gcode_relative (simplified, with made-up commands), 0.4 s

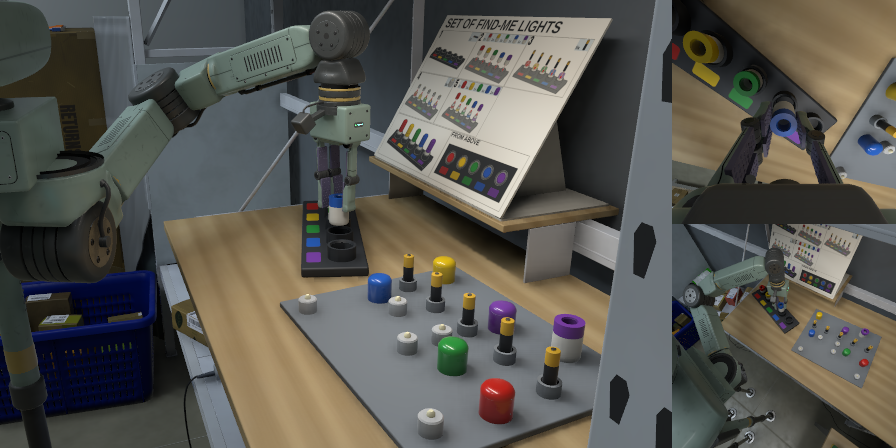R 622 97 92, 0 0 -100, 50 -87 0, 30. Base. Camera 426 -828 376, 19 92 -33, 98 -20 -1

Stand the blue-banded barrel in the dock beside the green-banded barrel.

G91 G1 X0.0 Y-0.7 Z-21.5 A0.0 B0.0 C0.0 S22.0
